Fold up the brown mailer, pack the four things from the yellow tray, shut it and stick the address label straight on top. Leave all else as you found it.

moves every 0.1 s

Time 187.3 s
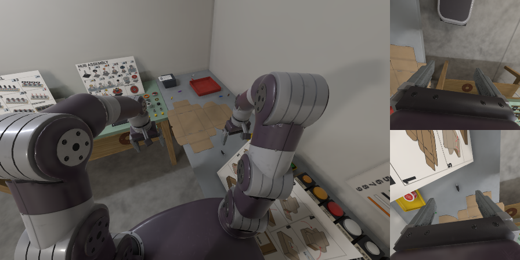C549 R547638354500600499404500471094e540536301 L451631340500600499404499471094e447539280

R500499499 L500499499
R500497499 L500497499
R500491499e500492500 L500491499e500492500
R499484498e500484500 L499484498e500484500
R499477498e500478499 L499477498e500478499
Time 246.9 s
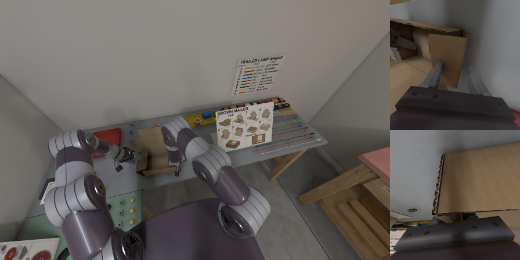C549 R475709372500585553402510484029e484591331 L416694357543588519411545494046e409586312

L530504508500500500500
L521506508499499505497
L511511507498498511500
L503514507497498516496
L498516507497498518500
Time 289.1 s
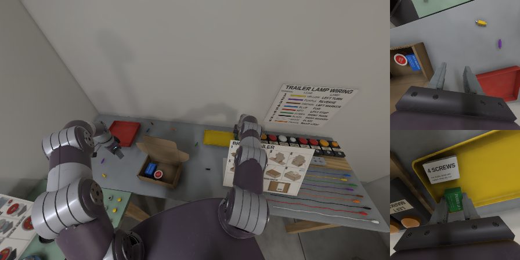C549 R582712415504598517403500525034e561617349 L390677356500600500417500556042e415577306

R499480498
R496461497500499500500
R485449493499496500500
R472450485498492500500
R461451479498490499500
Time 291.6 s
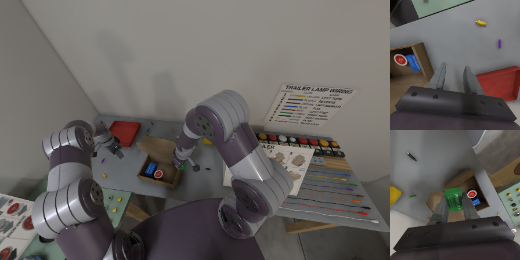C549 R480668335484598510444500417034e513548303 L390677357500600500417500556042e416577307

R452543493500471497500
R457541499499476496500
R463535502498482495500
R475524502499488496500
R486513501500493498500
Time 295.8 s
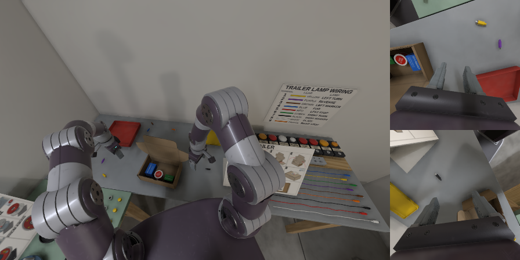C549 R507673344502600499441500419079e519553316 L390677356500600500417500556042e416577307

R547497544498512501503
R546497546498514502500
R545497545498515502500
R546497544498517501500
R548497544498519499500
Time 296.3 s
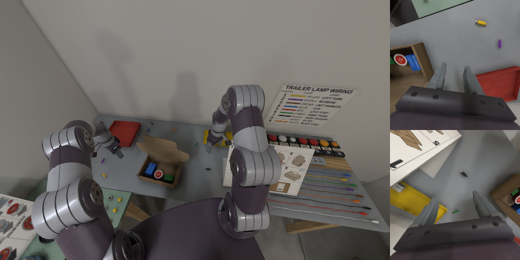C549 R531672367497600494423494436082e534558328 L390677356500600500417500556042e416577306

R549499542498521498500
R550501541499523497500
R551506538500526496500
R553511535502529496500
R554519530503530496500
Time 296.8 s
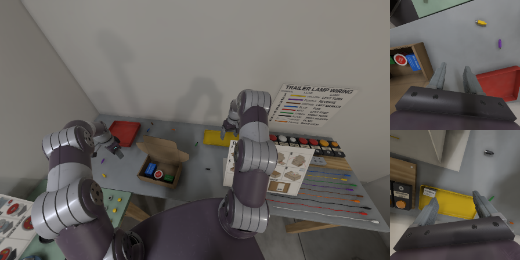C549 R556674388498600493403496475082e548571339 L390677356500600500417500556042e415577306

R552525525504530496500
R547530520505528497500
R540531515505524498500
R527523509504517499500
R515513504503510499500
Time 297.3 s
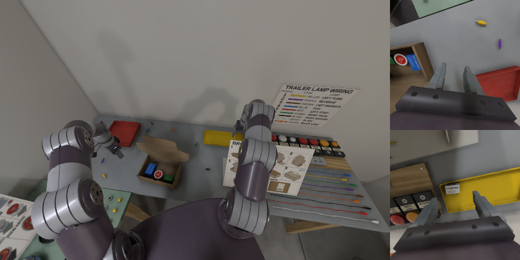C549 R576687397499600498401499516082e560588345 L390677356500600500417500556042e415577306

R506504501502505499500
R502500500
R500499499
hold
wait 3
R498499498
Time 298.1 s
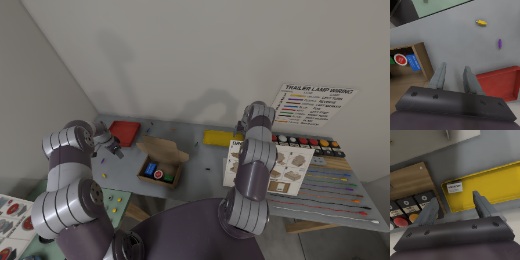C549 R579689398500600500403500522082e561589345 L390677356500600500417500556042e415577306

hold
hold
hold
R498519499500501500486
R497537499500501500482
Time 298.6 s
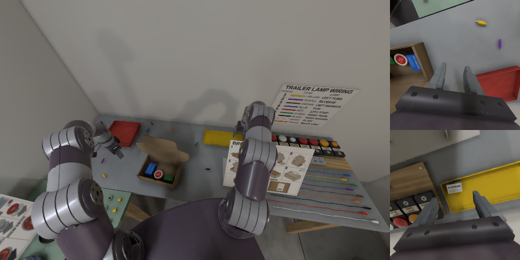C549 R579692398500600500403500523075e561591346 L390677356500600500417500556042e415577306

R497543498500501500500
R498533499
R499527499
R500520499
R500511498
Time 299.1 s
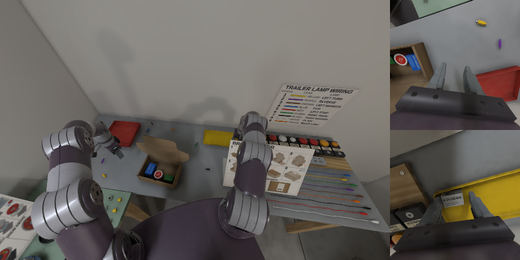C549 R578709398500600500403500524064e561605348 L390677356500600500417500556042e415577306

hold
hold
R499499499500500500472
hold
hold
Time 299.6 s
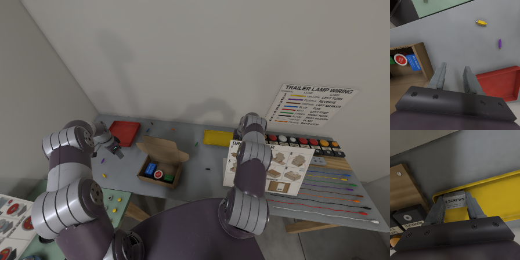C549 R578710398500600500403500524049e561606348 L390677356500600500417500556042e415577306

hold
hold
hold
R499480499
R497462498
R486450498499500500500
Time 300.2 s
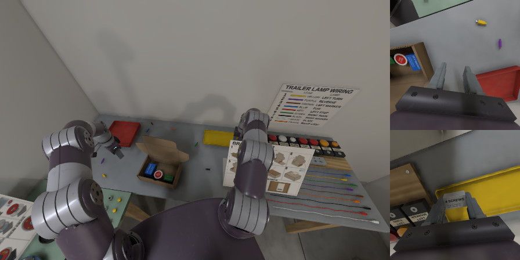C549 R577703397500600500403500524048e560599347 L390677356500600500417500556042e415577306

R473451495497500500500
R462452493497500500500
R456454490497500500500
R454455484497500500500
R455458477
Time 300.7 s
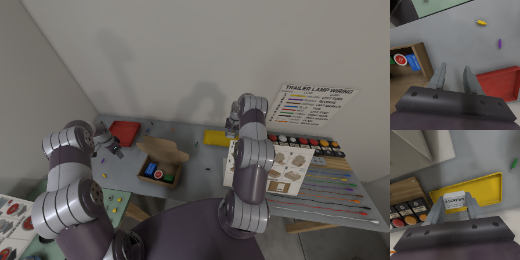C549 R557678393501600497403502524048e549577342 L390677356500600500417500556042e415577306

R455462470498499500500
R455466464499499500500
R456473458500499499500
R457480455
R458489452500500500500
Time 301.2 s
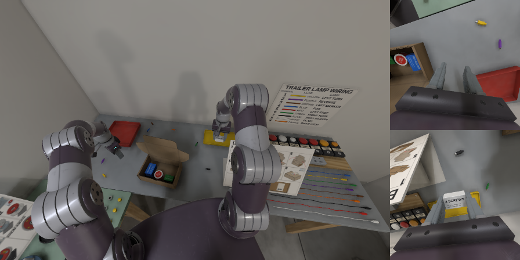C549 R537665376503600498403503523048e536557328 L390677356500600500417500556042e416577306

R459496451501500500500
R460502450502500500500
R459507449e478487479 Le500502501
R458512452501500501500
R455515455502499501500
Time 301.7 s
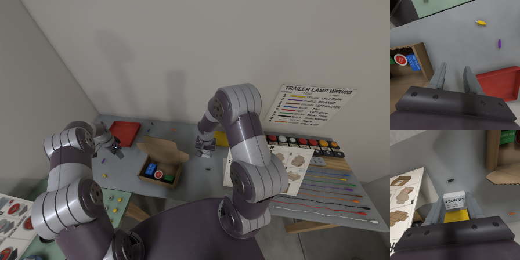C549 R513668350504600502403504523048e524550315 L390677356500600500417500556042e416578306

R452517460502499501500
R448517466501499501500
R444517477501499501500
R440517488501499502500
R440518500
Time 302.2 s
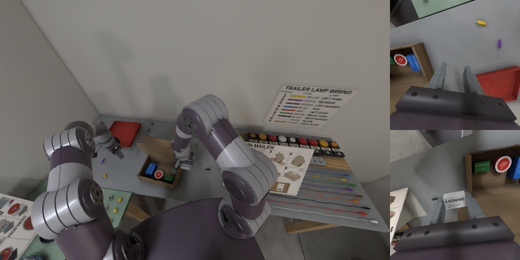C549 R489676339505600505402504521048e506556311 L390677356500600500417500556042e416578307

R441520510500500503500
R447520517500502503500
R455519519501503503500
R470513514501502503500
R484507507
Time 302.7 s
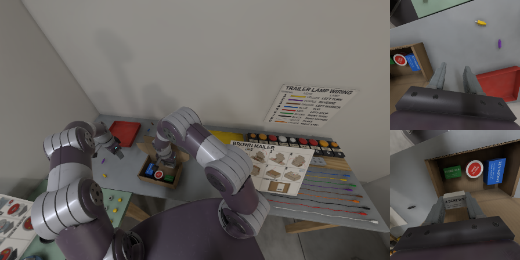C549 R464686346503600504403502524048e492570316 L390678356500600500417500556042e416578306

R493502503
hold
hold
hold
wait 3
R503499499
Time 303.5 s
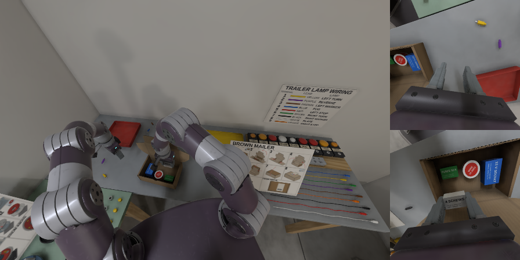C549 R462687347501600505403500524048e491571317 L390678356500600500417500556042e416578306

hold
hold
hold
R501522500
R501544500500501500500
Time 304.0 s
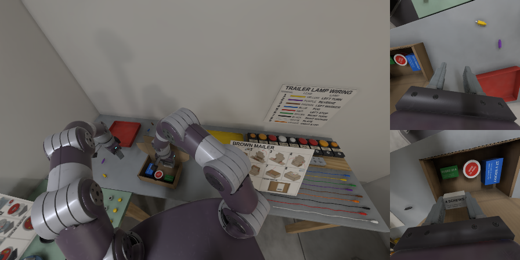C549 R462690347502600505403500524048e490573318 L390677356500600500417500556042e416578306

R501554500
R501551500
R501537499
R501520499501500501514
R501507499
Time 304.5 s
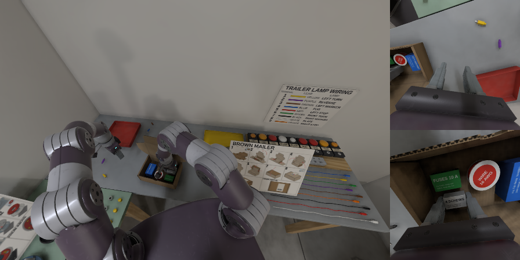C549 R463711347502600505403501525063e485591322 L390678356500600500417500556042e416578306

hold
hold
R501495500
R501476500
R501456499
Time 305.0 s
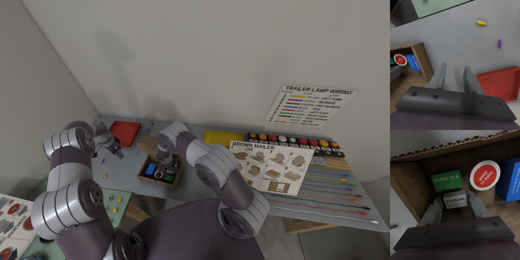C549 R463708347502600505403500525062e485588322 L390678356500600500417500556042e416578306

R502449498
R502453498
R502467499
R501482499
R501493500
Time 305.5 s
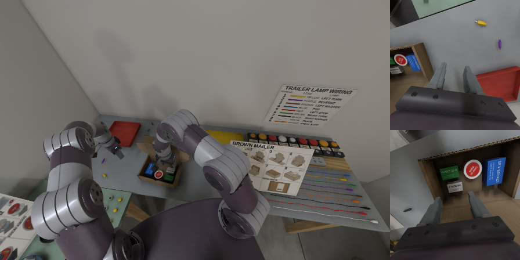C549 R463689347501600505403500525062e490573318 L390677356500600500417500556042e416578307

R501497500
hold
hold
hold
R521490489504496500497 L522484499504496499488
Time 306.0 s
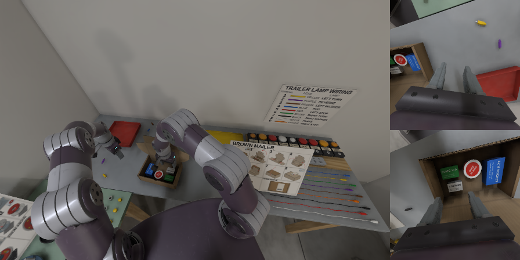C549 R463689347502600505403500525062e490572318 L390678356500600500417500556042e416578306

R541481481506493499496 L542469500507492497477
R554477478504491499500 L552459498507492497500
R558480482501490498500 L553459497505493498490
R560484491497488499500 L552460499503493498500
R558489500495488500500 L549462501503494498492
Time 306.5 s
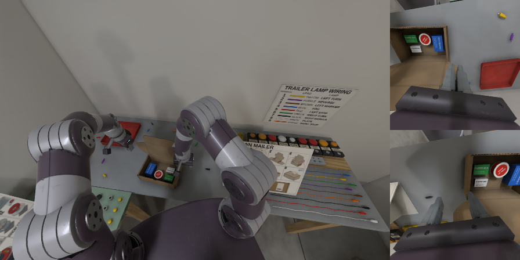C549 R490678340500600508400500506058e505558312 L415658357503599511410497543000e429561298

R557491508494488502497 L549462502503494498500
R553491515495489503500 L550462501503494498500
R539488528497491505500 L553463503503494498500
R522487537500494506500 L554467506504494497500
R509491528501497504500 L551480512505493496500
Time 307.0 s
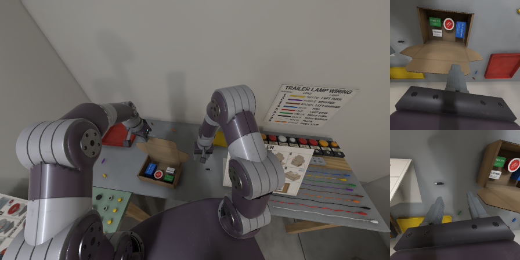C549 R509673352490599503401490491055e522553319 L441640359503598519405497532000e442550288

R503496512 L545492516506492495500
L531499513505494495500
R499499499500500500500 L518499506504497497500
L508499501502499498500
hold
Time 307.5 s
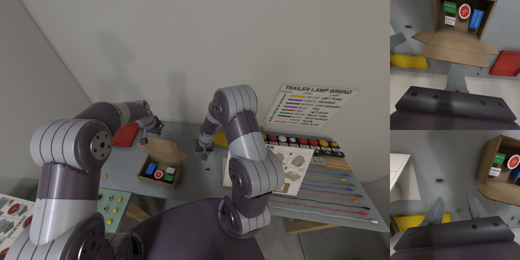C549 R509673353490599502401490490055e524554320 L453640363506597525403500525000e447550288

L501499500
hold
hold
hold
L500499498
hold
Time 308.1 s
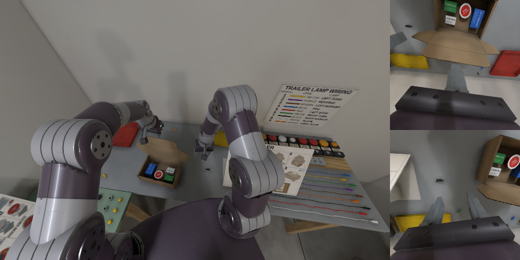C549 R509673353490599502401490490055e524554319 L453640364507597525403500525000e447550288

hold
hold
hold
R499500499
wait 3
L498508497
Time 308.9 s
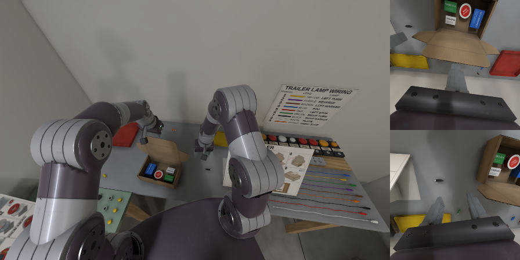C549 R509673353490599502401490490055e524554320 L453640364507597525403500525000e447550288

L496516496
L497516497
L498510497
L498505490
R500499498 L496502482
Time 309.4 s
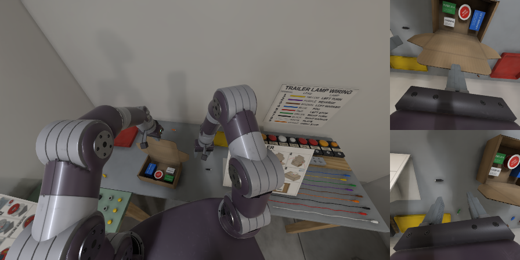C549 R509673353490599502401490490055e524554320 L452646362507596525403500525000e447552289

L494503477
L494505476
L494508475
L494513476
L495523480496500501500
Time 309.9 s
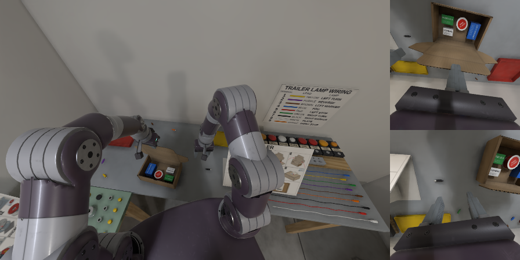C549 R509673353490599503401490490055e523554320 L449647351507596527403500525000e445548282

L496534486493500502500
L498543494490500502500
L500541501489500502500
L501536503489500503500
L501531502491500503500
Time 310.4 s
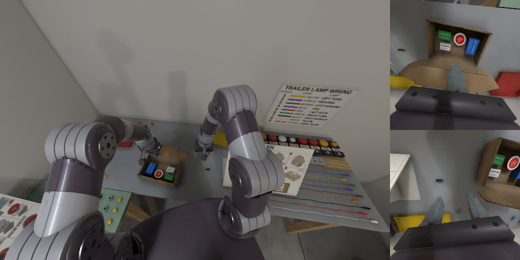C549 R509673353490599503401490490055e524554319 L448665347503599511403500525000e446557293

L498519491
L494509477499500500500
L484501465
L473499463499501500510
L457499480498504500507
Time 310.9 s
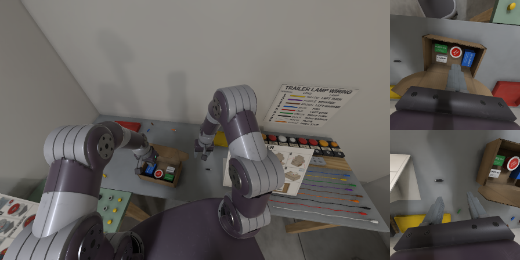C549 R509673353490599503401490490055e524554320 L442670337502600507403500526005e443557291

L445500499497506500504
L438501510496506500500
L438502514496506500511
L441501520498507500500
L445501528499509499522
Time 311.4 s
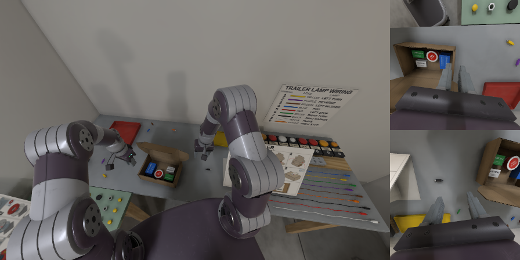C549 R509673353490599502401490490055e524554319 L416671340504600501406504535019e427562296

L454501539501510499500
L465501549503511498514
R499499500 L478501556506510497500
R498499500 L489500558509509496500
R496499500 L502499553512507497500
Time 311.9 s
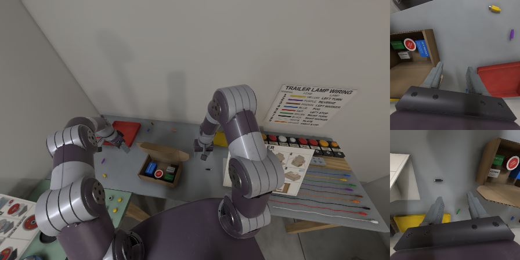C549 R509673353490599503401490490055e524554319 L397672366511599505415507552056e417579309

R495499499 L511498546513505497500
R496499499 L512498531510503498500
L508498517506502499500
L503498507
L501498503
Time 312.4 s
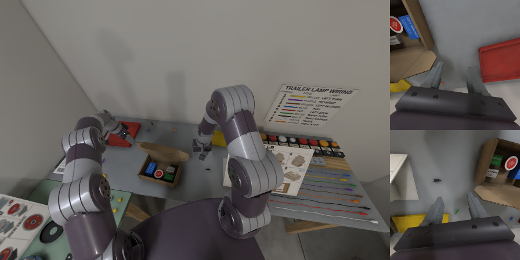C549 R507673353490599503401490490055e523554319 L401672380515597516418503558056e417585313

hold
hold
hold
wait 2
R490500501 L508499497498500500500
R482500503 L515499494495500501500
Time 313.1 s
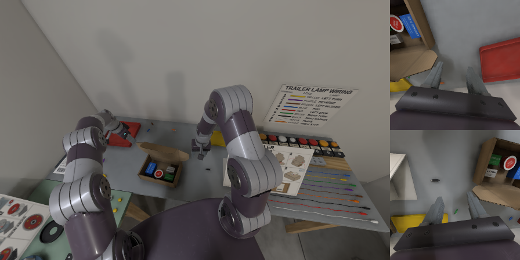C549 R504673354490599503401490490055e522554320 L403672380515598515418504557056e418585313

R485500501 L513499493495500501500
R492499497 L507499493497500501500
R495499494 L503500491497500501500
R495500492 L502500490
R495500491 L502501489497500500500
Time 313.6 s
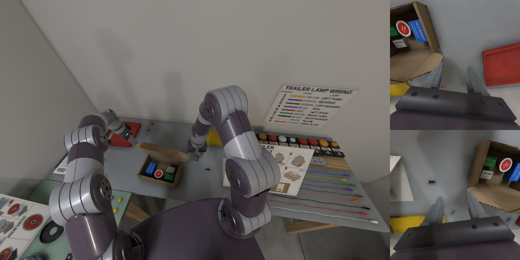C549 R500673352490600502401491490054e519554319 L405672377513599510418504557054e420583313

R495501490 L501502488497500500500
R495501491 L502502488497500500500
R495501492 L502502488497500500500
R494501492 L503503488496500500500
R492501491 L504503486495499500500
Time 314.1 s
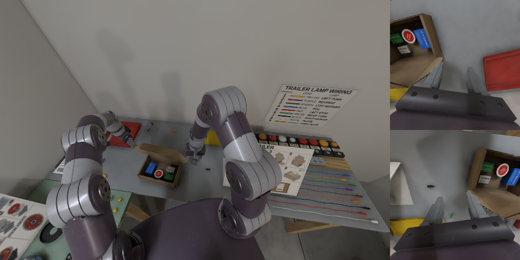C549 R498674347490599502401491490054e517554317 L405673372511599505418506557054e420581313

R488501490 L507502484495499500500
R484501489 L510502481495500500500
R479500490 L515502480495500500500
R478499492501498501500 L518501481497502500500
R483499498502486501500 L516501489499513499500
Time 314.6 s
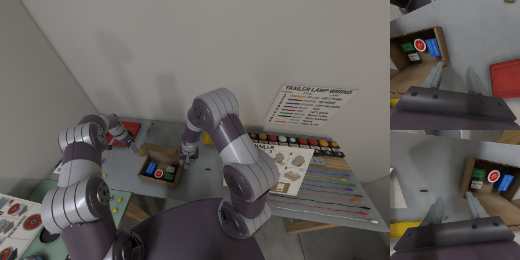C549 R489674343490599503401490487055e512554315 L411673363510599498420510559055e423577310

R490499504503474502500 L513499499502526498500
R494498510504468502500 L512499505503532496500
R495497512505466502500 L512498508504534496500
R494497512506467502500 L512497507505533496500
R493497510507467502500 L513497505506533496500
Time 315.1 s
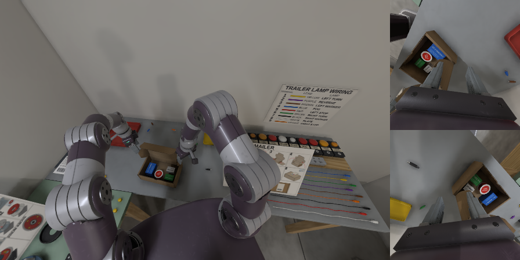C549 R486674348485599503425491434055e512556315 L416673366515599497466508594055e425578311

R492497509507467502500 L513497503507533496500
R492497508507467502500 L512496503508533496500
R493497507507469502500 L512496502508531496500
R493497505506474501500 L510496501507526497500
R495497503504482501500 L508497500505518498500
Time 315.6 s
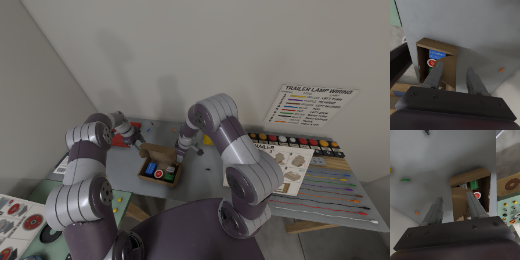C549 R482673352481598505466498406055e513558315 L421672367520598500515497599056e427578311

R497498501503490501500 L505498499503510499500
R499499500501496501500 L502499499501504499500
R500499499500499500500 L501499499
hold
hold
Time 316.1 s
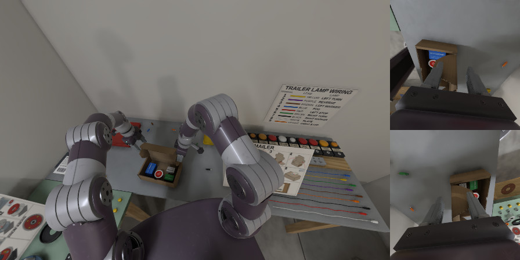C549 R481672353480598505475500403055e513558315 L422672367521598500525495597056e427577311

L501499498500500500500
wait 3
R497498499502492500496 L505499495501507500495
R494497498504484500489e499501499 L509499492501514500488e504493501
R493497497504483499500 L508499491501516501500
R494499496503486499500 L505499492501514501500
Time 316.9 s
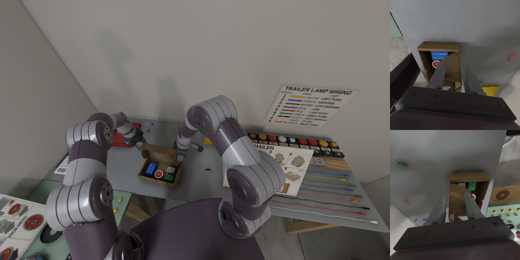C549 R479673352480598505492504400044e512559314 L424672365521598498539494592044e428576311

R495502491502490500500 L502501489500510500500
R495503486 L499503485
R495504482501498500500 L497505482499502500500
R496505482501498500500 L497505481499502500500
R496508483 L497507483
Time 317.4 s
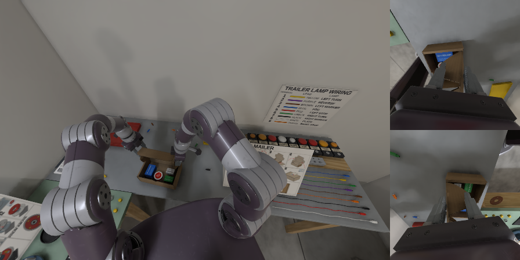C549 R477675346480598505503506400045e510559312 L424674358520598496549494587044e428574309

R496510485 L497510485
R497512486499500500497 L497512486500500500500
R497513487 L498513487
R498515487500499500500 L498514488
R498516488 L498515490500501500500
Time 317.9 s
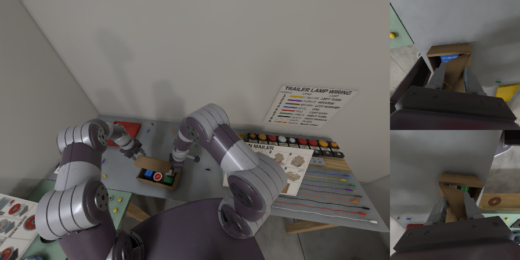C549 R475681339480598506504506400043e507563310 L422681352520598495549494587044e426575308

R499516490500497500500 L498516491501503500500
R499517492500496500500 L498516492501504500500
R500517493500495500500 L498516494501504500500
R500517493501495500500 L498517494501505500500
R500516493 L498516494
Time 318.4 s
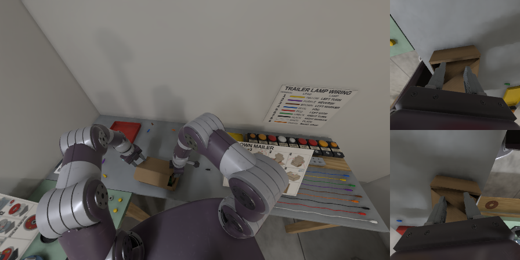C549 R474688336480598505510507401042e506570310 L421688348520598496555492583044e424579309

R500514493 L499514494
R501510495 L500509496
R501506497 L501505498
hold
hold
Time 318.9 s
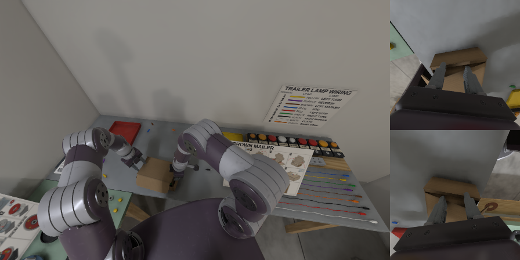C549 R474694334480598506511508401042e506574309 L420694347520598496556492582044e423582309

hold
hold
hold
R506488504 L500486505
R511478508499502500486 L497473508500498501510
R516480508498509501500 L493467500499492504500
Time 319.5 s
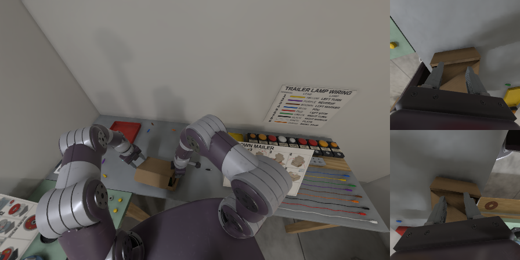C549 R477688336480598505509507401030e508570309 L419687348519598496554493584054e424579308

R520491506497515501473 L490470489499486507513
R522500513497517501500 L491470484499484508500
R521507523497516502493 L493470484499484507511
R518514536497513503500 L498473487499487505500
R514519545498510503494 L505476489499490503510
